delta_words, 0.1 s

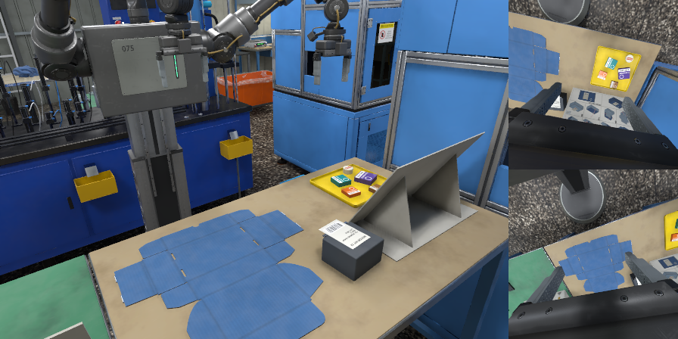R -206 177 989, 0 100 0, 89 0 45, 110. L 243 219 1121, -2 100 -6, 85 5 52, 110. Base. Camera 633, -2 43 90, 100 4 0

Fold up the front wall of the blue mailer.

R away 1 tipaway 0 L right 7 down 33 away 31 tipnear 2 ccw 2 tipleft 2 B500500500
